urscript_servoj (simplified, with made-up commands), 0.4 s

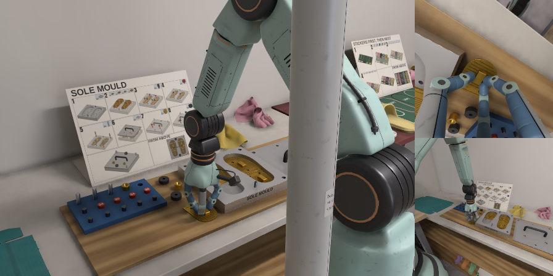R joints -5 31 121 -1 20 -84, 398 36 32, 1 1 -100, 1 100 1, 12, tips 0 -27 147, 6 3 147, -7 4 148. Torso joints 280. Base. Camera -297 527 657, 73 -53 -44, -58 -82 3
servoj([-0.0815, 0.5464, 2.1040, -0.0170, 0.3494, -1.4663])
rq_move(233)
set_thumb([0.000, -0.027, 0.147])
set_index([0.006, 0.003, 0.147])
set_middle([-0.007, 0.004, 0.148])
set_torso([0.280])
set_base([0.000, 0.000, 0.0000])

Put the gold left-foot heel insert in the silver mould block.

servoj([-0.0812, 0.5514, 2.1036, -0.0196, 0.3469, -1.4645])
rq_move(225)
set_thumb([0.000, -0.004, 0.136])
set_index([-0.020, -0.011, 0.125])
set_middle([0.019, -0.011, 0.125])
set_base([0.000, 0.000, -0.0001])
